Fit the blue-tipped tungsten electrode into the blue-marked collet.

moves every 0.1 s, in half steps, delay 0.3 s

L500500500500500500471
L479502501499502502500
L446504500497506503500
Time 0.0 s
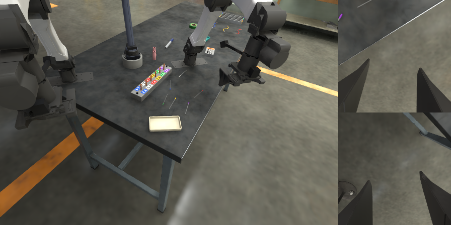C546 R427607338501600501594499535075 L565608390499600500593501536075

L403510507498512506500
L356512519500518506500
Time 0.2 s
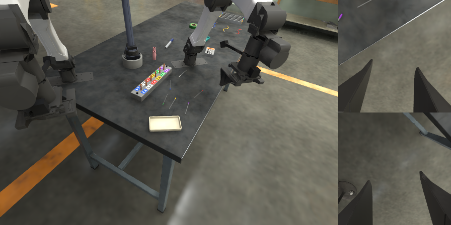C546 R427607338501600501594499535075 L564608390499600500594501535055

L325508533500524506500
L314500551500524506500
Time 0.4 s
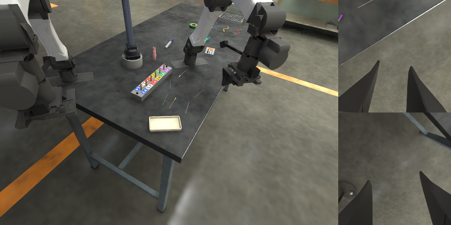C546 R427607338501600501594499535075 L563609390498600501594501535046

L319500571503524505500
L328502590505522505500
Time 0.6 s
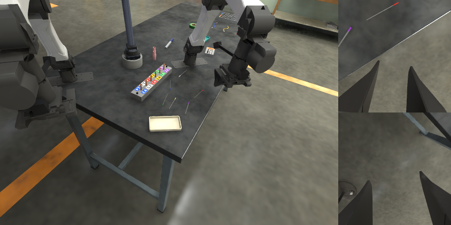C546 R427607338501600501594499535075 L554611392497600503596502529046

L342508608507522504500
L352516624508522502500
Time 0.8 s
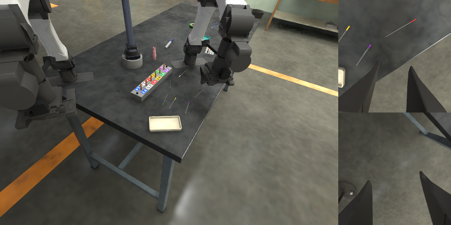C546 R427607338501600501594499535075 L545612394497600504597502523046

L370528628508520502500
L389544625506518500500
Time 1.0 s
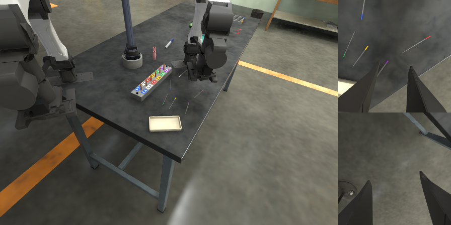C546 R427607338501600501594499535075 L530612401496600507599503514046

L415560605506512500500
L443574574506506500500
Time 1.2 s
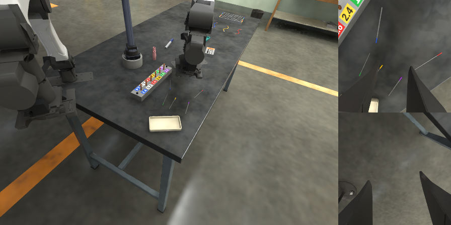C546 R427607338501600501594499535075 L520613410497599510600502506046

L464568540504500499500
L478550513
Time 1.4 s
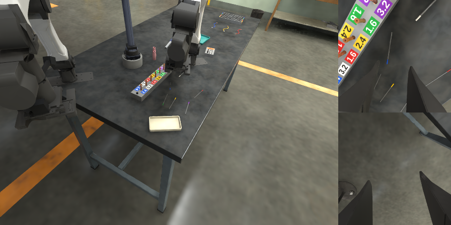C546 R427607338501600501594499535075 L513616419499599513600502499046

L484532498
hold
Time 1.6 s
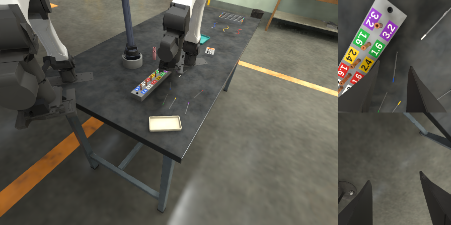C546 R427607338501600501594499535075 L509620426500599516600500496046

L490516499499498502500
L493512502
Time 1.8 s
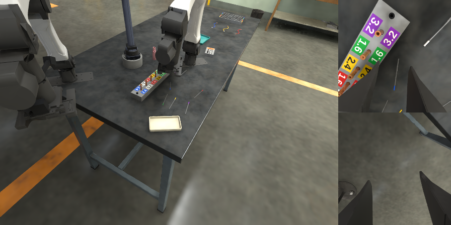C546 R427607338501600501594499535075 L509623427500599516600500497046

hold
hold
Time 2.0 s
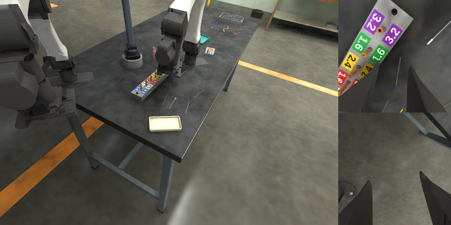C546 R427607338501600501594499535075 L508624426500599515600501497046

L496510505502500501470
L506514500502500499500
